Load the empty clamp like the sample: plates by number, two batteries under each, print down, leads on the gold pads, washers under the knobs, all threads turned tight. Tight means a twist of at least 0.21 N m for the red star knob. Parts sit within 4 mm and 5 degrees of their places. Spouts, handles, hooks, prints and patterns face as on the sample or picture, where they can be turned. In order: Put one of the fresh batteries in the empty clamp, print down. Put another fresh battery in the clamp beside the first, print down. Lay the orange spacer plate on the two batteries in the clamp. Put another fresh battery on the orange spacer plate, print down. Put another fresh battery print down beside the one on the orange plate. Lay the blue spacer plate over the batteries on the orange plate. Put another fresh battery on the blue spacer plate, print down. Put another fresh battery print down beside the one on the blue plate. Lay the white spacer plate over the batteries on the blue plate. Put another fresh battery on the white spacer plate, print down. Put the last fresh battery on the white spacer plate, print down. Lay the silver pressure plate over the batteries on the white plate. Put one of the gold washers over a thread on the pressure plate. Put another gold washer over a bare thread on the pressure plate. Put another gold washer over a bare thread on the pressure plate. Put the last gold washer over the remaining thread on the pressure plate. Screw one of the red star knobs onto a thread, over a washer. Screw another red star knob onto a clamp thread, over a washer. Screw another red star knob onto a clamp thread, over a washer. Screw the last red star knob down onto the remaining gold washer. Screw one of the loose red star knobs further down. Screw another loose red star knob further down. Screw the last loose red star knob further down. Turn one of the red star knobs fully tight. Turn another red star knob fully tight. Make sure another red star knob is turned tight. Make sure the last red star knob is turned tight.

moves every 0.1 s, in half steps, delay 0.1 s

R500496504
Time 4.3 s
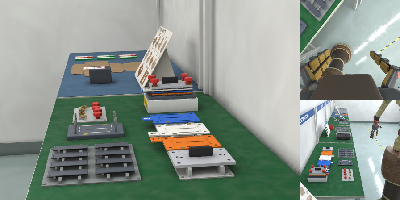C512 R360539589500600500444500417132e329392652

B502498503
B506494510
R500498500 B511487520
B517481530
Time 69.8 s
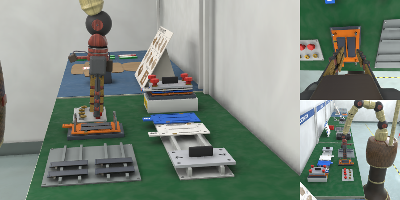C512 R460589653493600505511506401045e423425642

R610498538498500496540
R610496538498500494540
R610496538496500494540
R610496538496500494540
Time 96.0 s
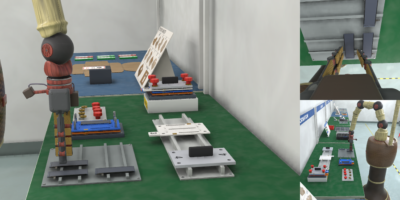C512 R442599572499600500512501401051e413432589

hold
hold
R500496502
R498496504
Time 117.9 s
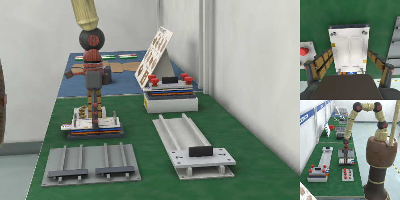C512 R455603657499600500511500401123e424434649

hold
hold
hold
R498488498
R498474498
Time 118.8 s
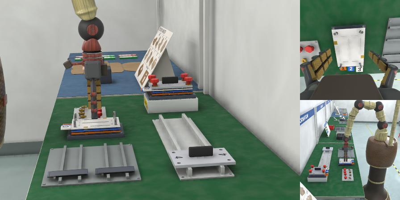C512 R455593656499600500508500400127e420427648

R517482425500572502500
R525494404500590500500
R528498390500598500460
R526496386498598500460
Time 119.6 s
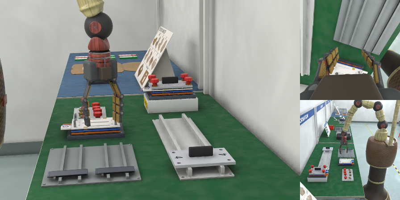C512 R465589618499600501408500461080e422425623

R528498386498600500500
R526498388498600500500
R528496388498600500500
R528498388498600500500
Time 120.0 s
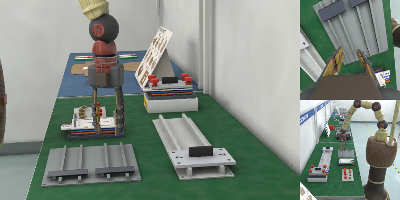C512 R472589594500600502405499531051e424428608

R530502388498600500500
R528510390498600500500
R525528398498596500500
R522546409498588500500
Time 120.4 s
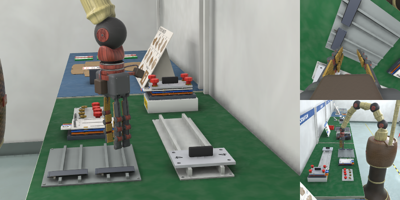C512 R478591571500600502448499585051e425433595

R514544437498566500500
R509528463496542498500
R503508486496520498500
hold
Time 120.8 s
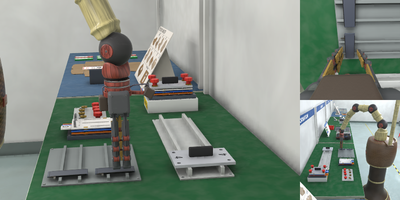C512 R481599559501600501488499599051e427443586

Re500518504
R500498502
hold
hold
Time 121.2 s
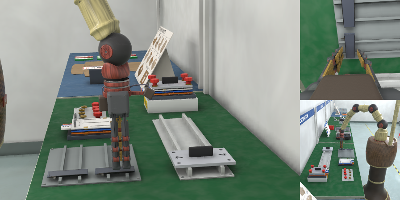C512 R481599559501600500488500599051e427444586

hold
hold
R496496502
hold
hold
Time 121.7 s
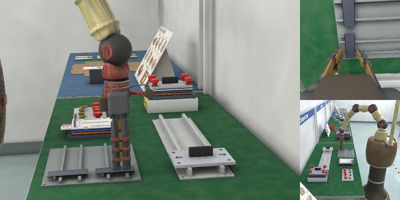C512 R481599559501600500488500599051e427444586

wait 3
R498496504
R498496506
hold
hold
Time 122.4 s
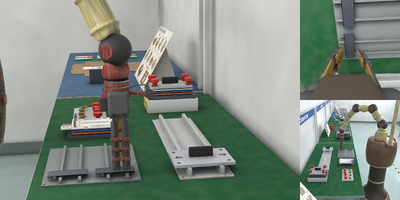C512 R481599559501600500488500599051e427444586

hold
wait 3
R496504500
R494512500
R494516500
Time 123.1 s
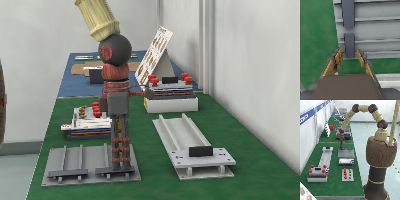C512 R481600559501600500488500599051e427444586

R496512502
R498506502
R498502502
hold
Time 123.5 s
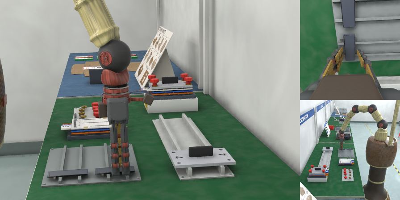C512 R480603559501600500488500599051e428447586

hold
R498498502500500500480
hold
hold
hold
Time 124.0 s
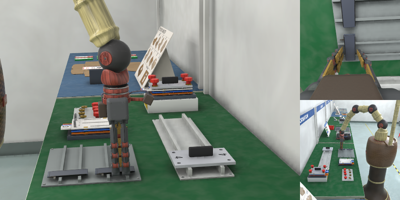C512 R480603559501600500488500599050e428447586

hold
hold
hold
hold
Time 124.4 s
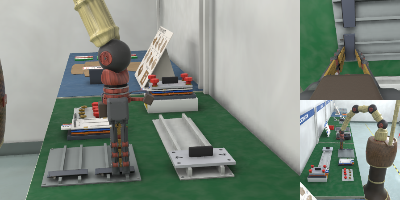C512 R480603559501600500488500599038e428447586

R498498502502500500492
hold
R498498502500500500500
hold
hold
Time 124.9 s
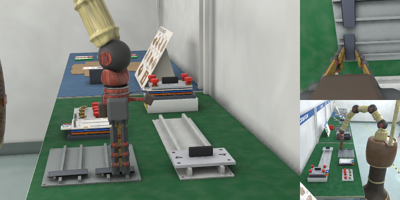C512 R480603559501600500488500599038e428447586

hold
hold
R498490502
R498478504
R495452508500494500500
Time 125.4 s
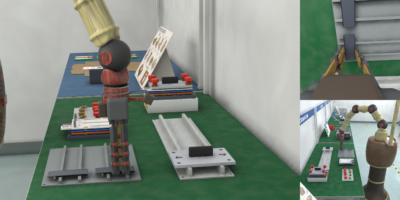C512 R480603559501600500488500599037e428447586

R493430520500482500500
R487428543500460500500
R479444571502436502500
R471468592502418504500
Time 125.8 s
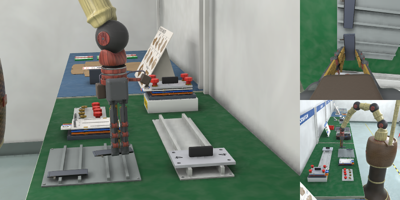C512 R479590565501600500469500595037e424436590

R470486606504410502500
R468498612504406502500
R468498612504406502500
R466496612504406502500
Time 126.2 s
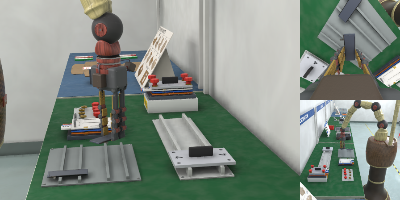C512 R473588586499600501418498557037e423429601

R466496612506404500500
R466498612506404500500
R466498612506406500500
R466496612506406500500
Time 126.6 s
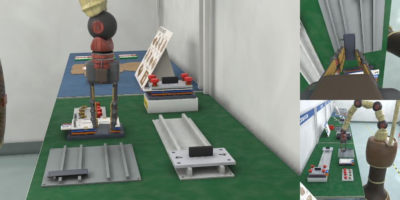C512 R466588609497600502400497493037e422426614

R468496612506406500500
R468498612508406501500
R468498612508404499500
R466498612508404499500
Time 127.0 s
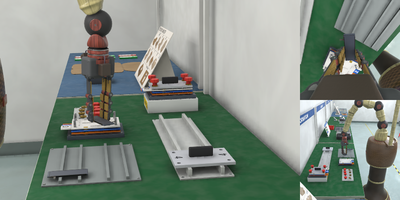C512 R460588632494600503426498432037e421424628

R468496610508406499500
R469498604508410501500
R473500594508416501500
R481512571508434499500
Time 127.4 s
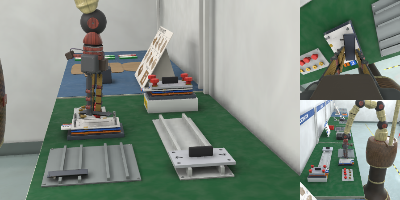C512 R453588654493600503484501401037e418423642

R489524543506456498500
R493530518504478500500
R498524504
R500512500
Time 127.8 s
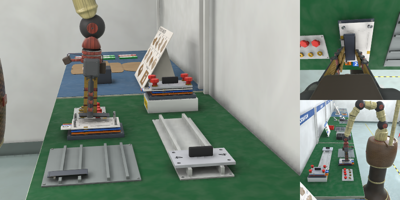C512 R451593663492600503512504401037e418427649

hold
hold
hold
hold
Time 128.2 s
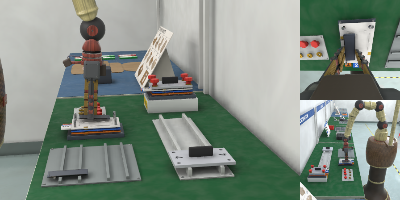C512 R451595663492600504512505401037e419429650

hold
R500498494
hold
hold
hold
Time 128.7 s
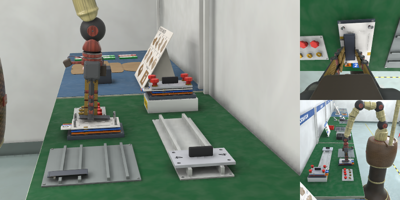C512 R451595662492600504511505401037e419429649

hold
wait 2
R498502498
R498506498
R498506498
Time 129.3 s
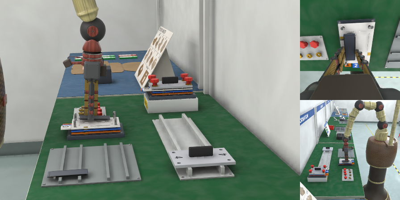C512 R451595662492600504511505401037e419429649

R500502498
R502500496
R502498494502500500510
R502498496502500500507
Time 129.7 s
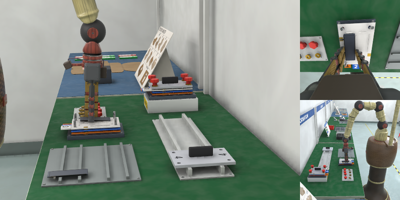C512 R452596662492600504512505401037e420430650

hold
hold
hold
hold
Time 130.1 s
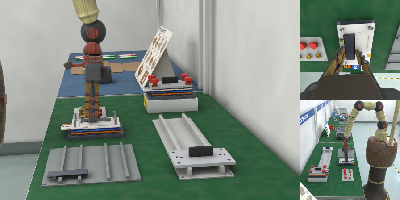C512 R452596662492600504511505401043e420430649

hold
hold
R498490496
R498482496
R498468498
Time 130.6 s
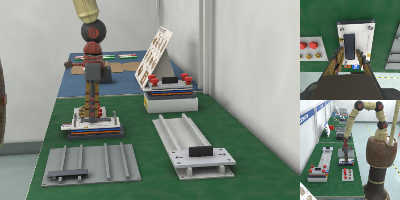C512 R452596662492600504511505401045e420430649

R498462494500500500506
R497468480
R495482458
R493492429
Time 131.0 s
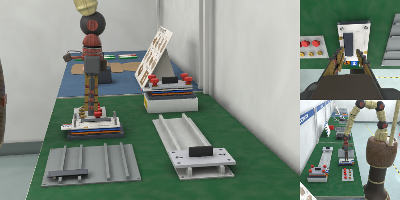C512 R452590659492600504511505401045e417425647

R493496407
R490498393498500498500
R488498389
R488496389496500498500
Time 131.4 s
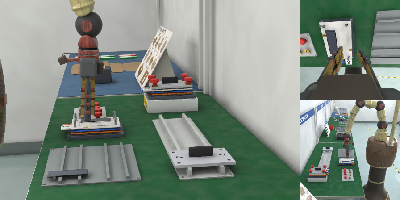C512 R450590640493600505511505401051e417424636

R490496389496498498500
R490498389496498498500
R490498387496500496500
R490498387496500496500
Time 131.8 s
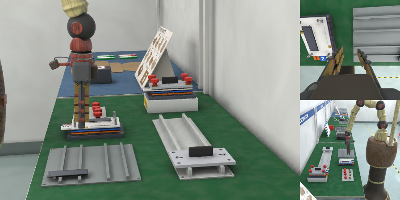C512 R449589618495600504512504401051e416423622

R490498387496498498500
R490498389494498498500
R490498389
R490498389496500498500
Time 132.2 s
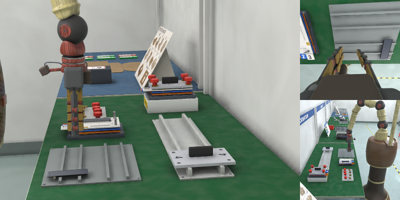C512 R447589595497600502513503401051e413423607

R492498389496500498500
R490504389496498498500
R490514391496498498500
R491530399
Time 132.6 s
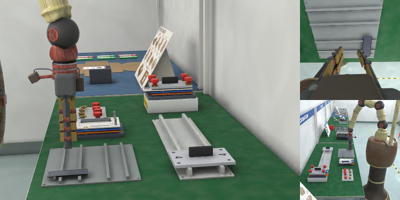C512 R445590572498600501514502401051e410425594

R492544413
R492540439
R497526464
R497510486
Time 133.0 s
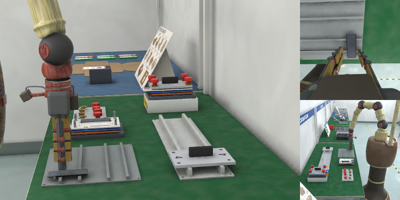C512 R444598556499600501514501401051e410434581

hold
hold
hold
hold
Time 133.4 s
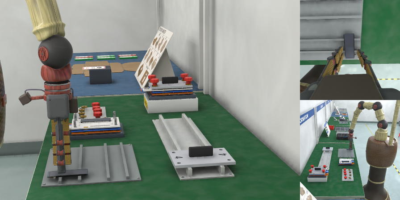C512 R444599555499600500514500401051e410435580

hold
hold
R498496504
hold
R498496504
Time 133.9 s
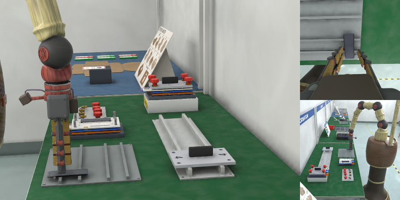C512 R444599555499600500514500401051e410435580

hold
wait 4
R496506502
R496514502
R496516502500502500500
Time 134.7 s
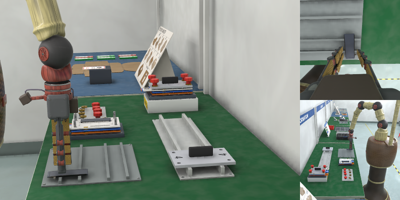C512 R444600555499600500514500401051e410435580

R498512500
R498508502
R498504502
R498500502500500498480
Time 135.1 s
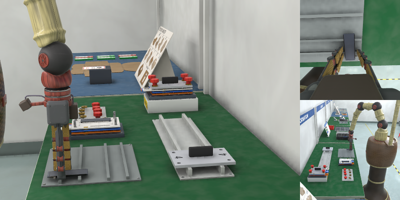C512 R444603555499600500513500401051e411438579

Re495510508
R498500502500500500500
hold
hold
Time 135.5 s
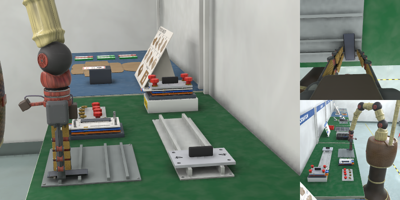C512 R444603555499600500513500401051e411438580

hold
hold
hold
hold
